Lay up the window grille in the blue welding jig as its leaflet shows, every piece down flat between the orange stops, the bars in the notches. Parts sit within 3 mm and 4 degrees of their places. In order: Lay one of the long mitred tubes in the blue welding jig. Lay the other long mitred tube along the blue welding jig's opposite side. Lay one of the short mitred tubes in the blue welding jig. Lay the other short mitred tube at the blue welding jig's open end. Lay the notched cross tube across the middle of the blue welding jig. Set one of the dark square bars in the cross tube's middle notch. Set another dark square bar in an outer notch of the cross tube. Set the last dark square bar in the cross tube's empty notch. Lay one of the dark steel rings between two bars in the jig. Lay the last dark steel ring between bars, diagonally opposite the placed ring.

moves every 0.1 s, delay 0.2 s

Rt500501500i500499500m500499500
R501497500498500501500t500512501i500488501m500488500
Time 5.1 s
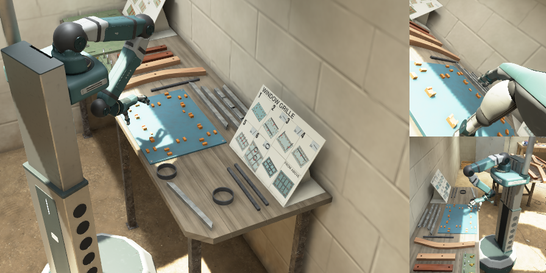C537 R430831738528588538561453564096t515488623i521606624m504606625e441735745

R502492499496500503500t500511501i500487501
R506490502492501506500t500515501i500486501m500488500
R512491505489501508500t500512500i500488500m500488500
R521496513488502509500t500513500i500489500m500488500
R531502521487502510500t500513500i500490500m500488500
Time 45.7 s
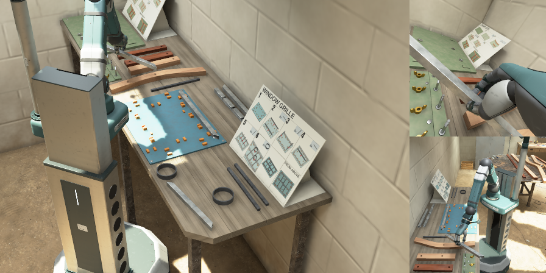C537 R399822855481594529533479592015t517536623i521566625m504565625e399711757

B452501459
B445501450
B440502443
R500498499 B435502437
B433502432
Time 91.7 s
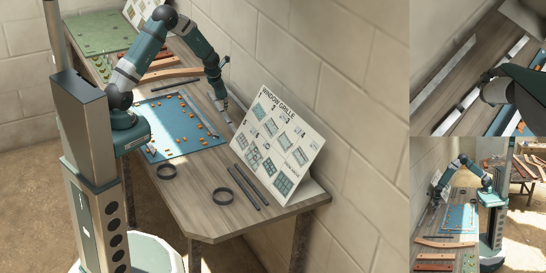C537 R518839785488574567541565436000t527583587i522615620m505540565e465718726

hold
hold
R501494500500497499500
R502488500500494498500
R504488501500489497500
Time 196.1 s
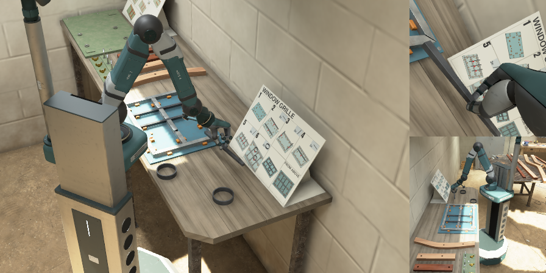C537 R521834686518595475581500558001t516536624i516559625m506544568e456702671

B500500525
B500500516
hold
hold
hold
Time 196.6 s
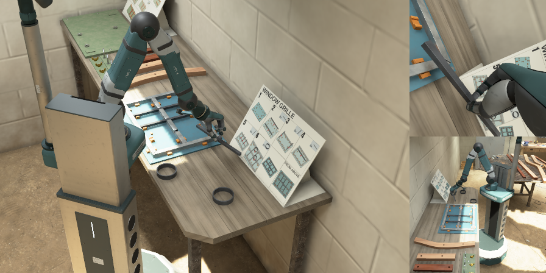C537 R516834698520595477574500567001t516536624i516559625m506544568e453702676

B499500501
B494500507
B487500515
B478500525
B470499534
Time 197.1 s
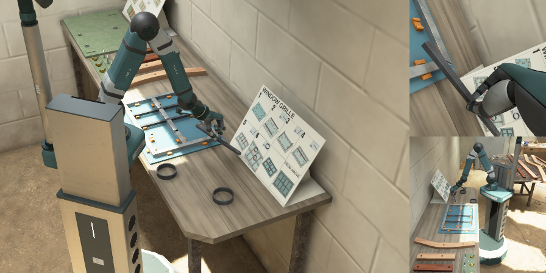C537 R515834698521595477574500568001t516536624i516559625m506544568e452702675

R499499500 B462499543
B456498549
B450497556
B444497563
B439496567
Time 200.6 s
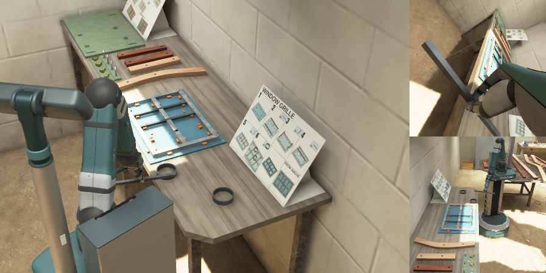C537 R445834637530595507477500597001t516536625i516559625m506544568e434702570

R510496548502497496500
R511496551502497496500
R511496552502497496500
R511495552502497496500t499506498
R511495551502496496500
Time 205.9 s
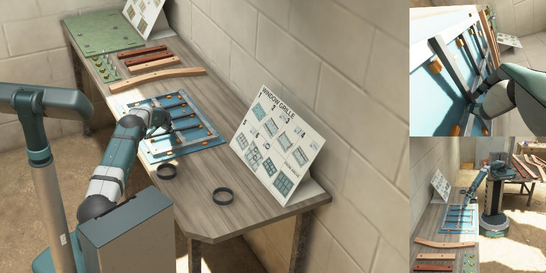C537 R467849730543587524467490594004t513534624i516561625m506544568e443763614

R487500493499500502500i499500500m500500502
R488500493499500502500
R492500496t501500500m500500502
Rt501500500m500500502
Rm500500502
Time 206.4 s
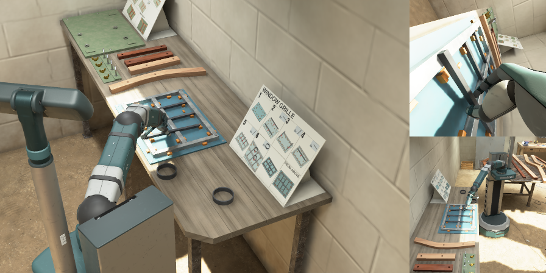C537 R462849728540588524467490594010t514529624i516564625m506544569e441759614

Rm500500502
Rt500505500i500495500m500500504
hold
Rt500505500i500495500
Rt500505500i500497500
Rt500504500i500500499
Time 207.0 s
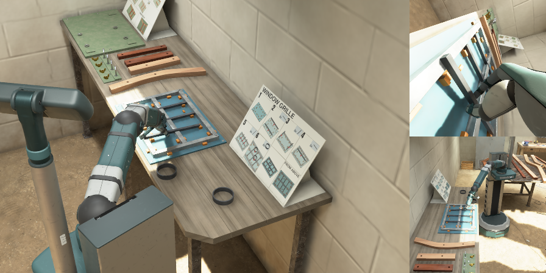C537 R461849727540589523467490594005t515532624i515561626m506544574e441759614

Rt500502500
Rt501505498i502492498m500500499
Rt502512496i503484496m500500497
Rt502517493i503480493
Rm500500497
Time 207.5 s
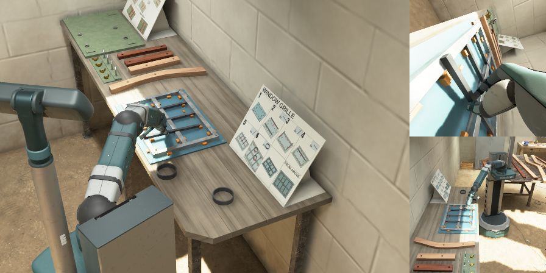C537 R461849727540589523467490594001t515536625i516560625m506544574e441759614

Rt502518493i503482492m500500497
Ri503482493m500500497
Rm500500497
R501499500m500500497
R504499502
R508499504m500500497
R510499505501501499500
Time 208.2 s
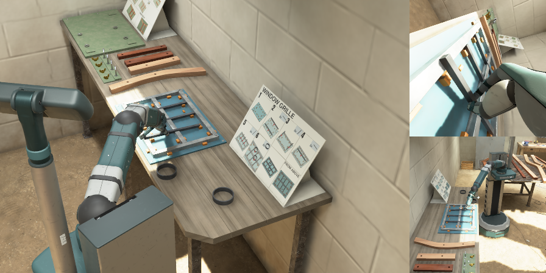C537 R461849727540589523467490594000t515536624i516557625m507544568e441759614

R509500504
R507501503m500500497
R504503502
R502505501
R500504500
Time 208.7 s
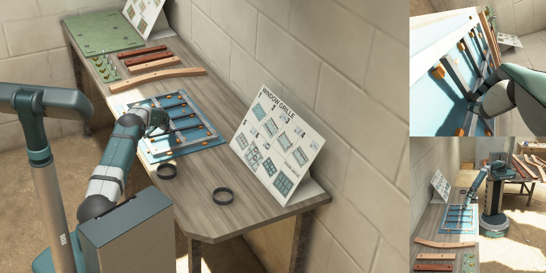C537 R465849729541588524468490594000t515536624i516557625m507544565e442763614

R499502499
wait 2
R500501500t502514495i502487495
Rt501505499i501495499
Rt500499500i500501500
Rt500497500i500503500
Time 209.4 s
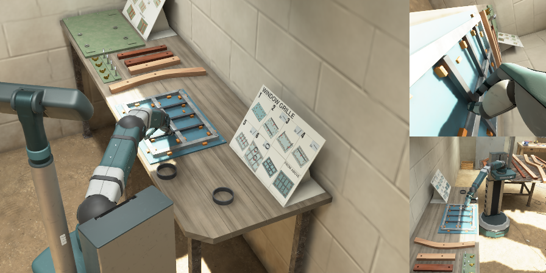C537 R465851730541588524468490594001t514535624i516558626m507544563e443764615

Rt500495500i499505500
R500501500t501494500i499506500m500501504
Rm500499504
Rm500499508
R500499500t500501500i500499500m500500505
R500493500m500500504
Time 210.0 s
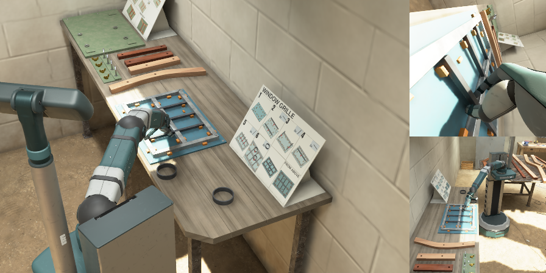C537 R465852730541588524468490594011t515529624i515565626m507544566e443765615

R501485499m500500502
R503478494500501501500t500501500m499500502
R507475486500503502500m499500502
R513479473499507506500m500500502
R519486460499511509500m500500502
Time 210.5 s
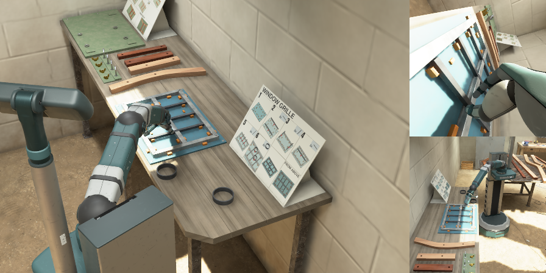C537 R466845728541588523469490594008t515530624i515564626m506544572e443759614

R523491454499514510500
R524494452499514510500
R525496452499514510500
R525497451499515510500
R526498451499515510500
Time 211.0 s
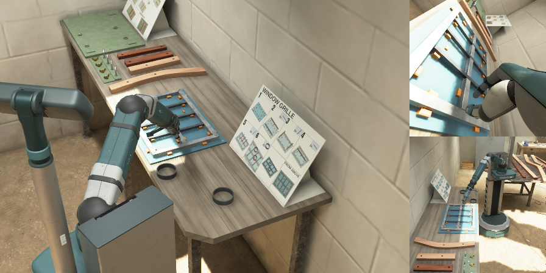C537 R476839706531594515492487599008t515530624i515563626m506544574e447739605

R526498452499516510500
R526498452499516509500
R525497452500516509500
R524498453500516509500
R524498454500517509500
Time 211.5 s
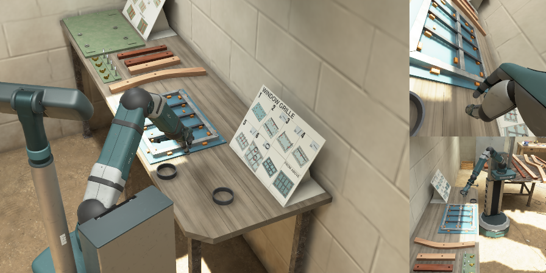C537 R488838681517598508522488597008t515530624i515563626m506544574e453725594

R524498454500517508500
R524498455500517508500
R523498456501517508500
R523498456501517507500
R522498457501517507500
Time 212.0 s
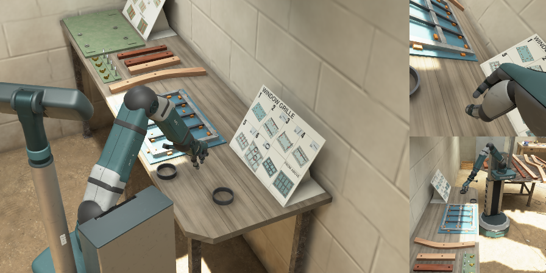C537 R499836657504600506551493585008t515530624i515563626m506544574e457716583

R522498458501516507500
R520498461501516506500
R518499464501514505500
R515499471501511504500
R511500479501508503500
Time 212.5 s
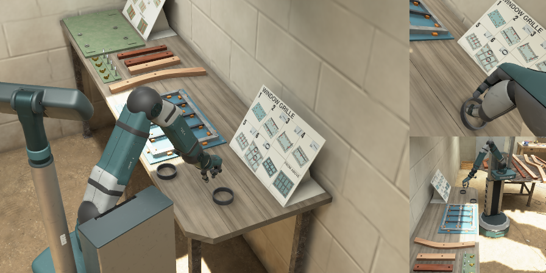C537 R509835636494599510575498566008t515530624i515563626m506544574e461711572

R506499489
R502500496500501501500
R501500499
R501500499500500500500
R501501499
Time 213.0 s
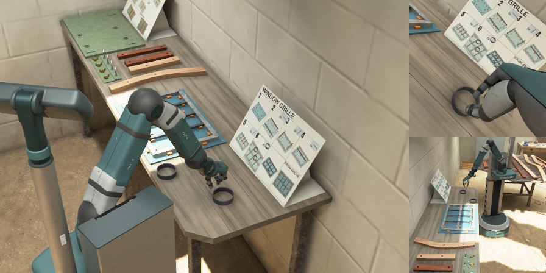C537 R512835629491599512581500558008t515530624i515563626m506544574e462709568

R501511499
R501521499
R501528500
R500529499500500500500
R500524499
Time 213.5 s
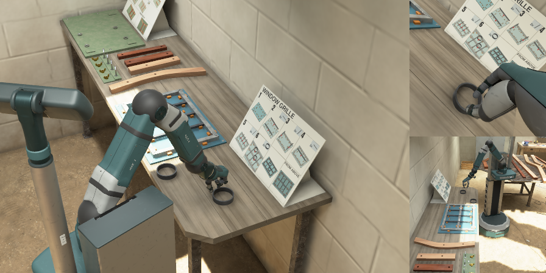C537 R513841629491599511581500558008t515530624i515563626m506544574e465712571

R500517500
R500513500
R500511500
R500506500
hold
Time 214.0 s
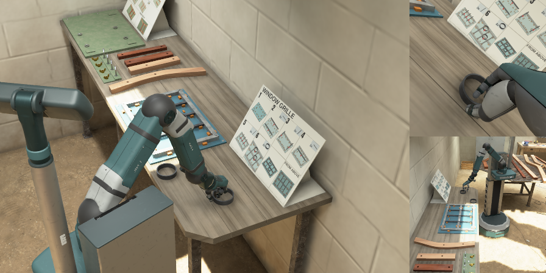C537 R513852629491599511581500558008t515530624i515563626m506544574e471720577

hold
hold
Rt500505500i501494500
hold
Rt500505500i501494500
Rt500505500i500494500
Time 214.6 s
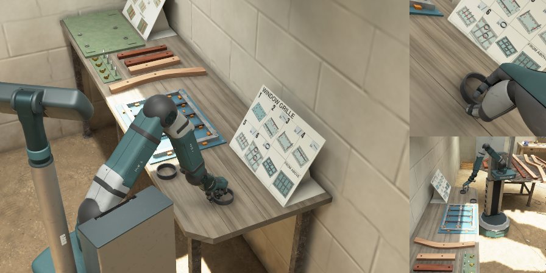C537 R512853629491599511581500558007t515531624i515563626m506544574e471720577

Rt500504500i500494500
Rt500504500i501494499
Rt500505500i500497499
Rt500501500i500496499
Rt500506498i501492498m500500499
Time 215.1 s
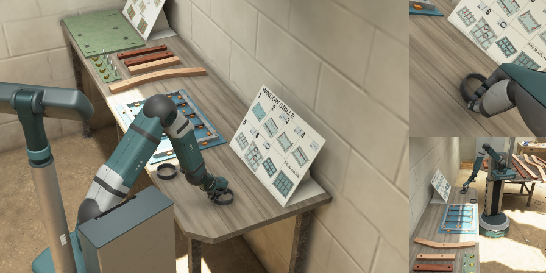C537 R512853629491599512581500558000t515538625i516554626m506544574e471720577

Rt501510496i502487496m500500497
Rt502513495i503484494
Rm500500497
Ri502487495
hold
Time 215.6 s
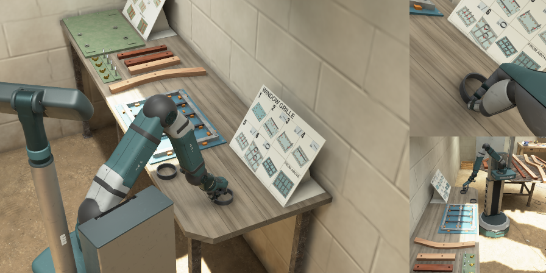C537 R512853629491599511581500558000t515538624i517551626m506544571e471720577

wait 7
R500493500
R500486500
R499479500
R497474503501499500500
R487473513502497499500
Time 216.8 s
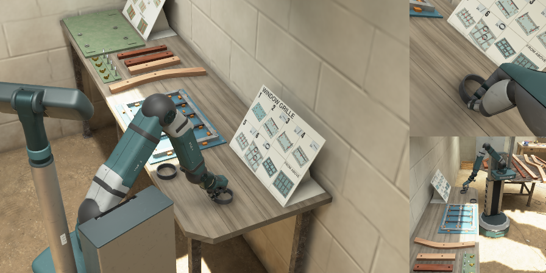C537 R512850629491599511581500558000t515539624i516552626m506544570e470718576

R477474522503494498500
R471477528504492498500
R469480530505492498500
R469484530505492498500
R471487527505493498500
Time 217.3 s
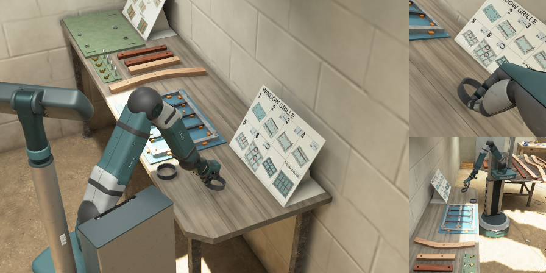C537 R505837636493599515577496564000t515539624i516553626m506544570e461711572

R477490521504495499500
R483493515503496500500
R490496509502498500500
hold
hold
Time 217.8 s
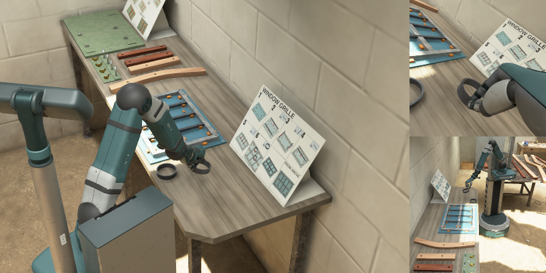C537 R492831648493598521569489571000t515539624i516553626m506544570e454709574

hold
B502500499
B508500497
B517500495
B527500492
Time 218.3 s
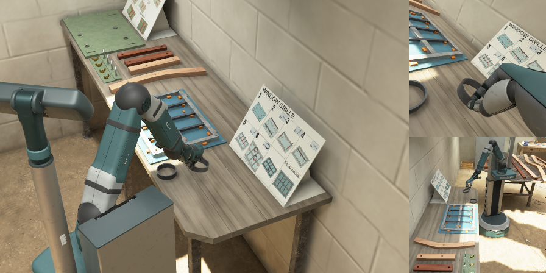C537 R491830650493597522569489572000t515539624i516553626m506544570e452709575

B535500490
B543499487
B550499484
B557499483
B562499483
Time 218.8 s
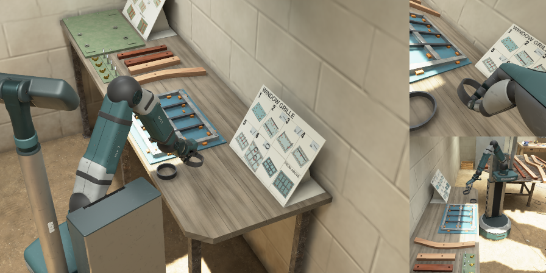C537 R485830659494597522571489569000t515539624i516553626m506544570e445709585

B566499480
R501500499 B569499479
B571499479
B572499478
B571498478
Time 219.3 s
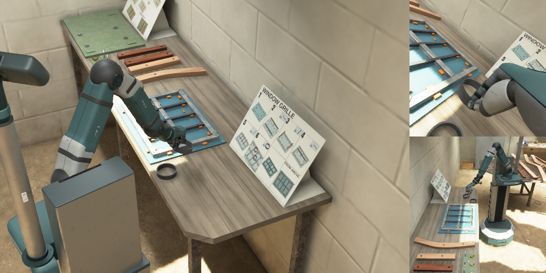C537 R473830681495597522576489564000t515539624i516553626m506544570e428709610

B569498478
B566499481
R500499500 B562499484
B556499483
R500499500 B550499485
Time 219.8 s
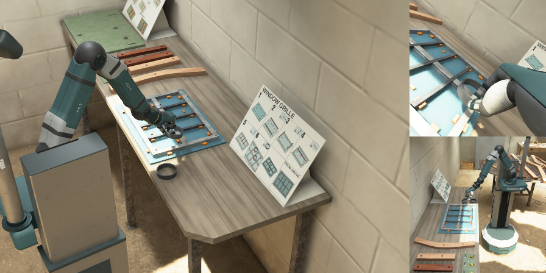C537 R462831706497597523581489558000t515539624i516553626m506544570e412709639

B543499488
B535500490
B526500493
B517500495
B508500497
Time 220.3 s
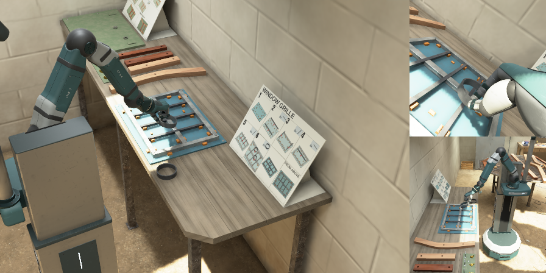C537 R455830724498597523584489554000t515539624i516553626m506544570e401709659

hold
hold
hold
hold
R496504503500499500500
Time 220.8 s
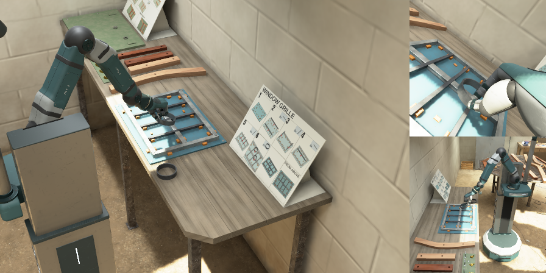C537 R454830727499597523584489553000t515539624i516553626m506544570e400709663

R492510505500498499500
R488515508500497499500
R486516509500496499500
R488514508501497499500
R491510506501498500500
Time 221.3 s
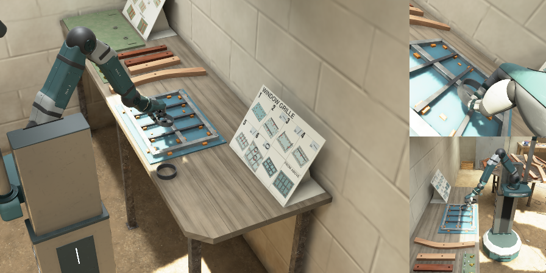C537 R451834729498597523582488556000t515539624i516553626m506544570e400711666

R495505504
R498501502500499500500
hold
hold
hold
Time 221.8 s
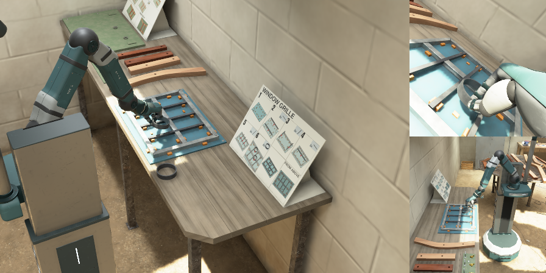C537 R448839732498597523580488558000t515539624i516553626m506544570e401713670

hold
hold
hold
hold
R501504500501499499500
R501508500501499498500
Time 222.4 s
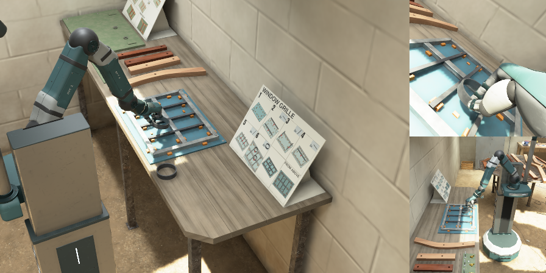C537 R447839732498597523580488559000t515539624i516553626m506544570e401713670

R501510500
R501510500
R500509500
R500509500
R500507500499499500500
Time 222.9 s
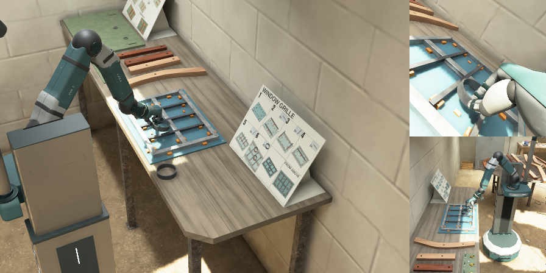C537 R448843732499597523580486559000t515539624i516553626m506544570e403716672

R500506500
R500505500498500501500
R500504500497500502500
R500503500497500503500
R500503501497500502500
